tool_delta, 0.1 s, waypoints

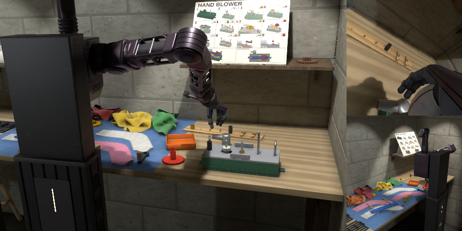R 150 446 1321, 1 100 1, 72 -1 70, 30, tips 12 18 104, 20 61 105, 5 61 105, -9 34 56, -18 33 49. Base. Camera 579, -1 29 96, 100 4 0

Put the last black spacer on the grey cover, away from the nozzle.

R512528506498500495499t500500500i500500500m501500500l499500500 B500500500
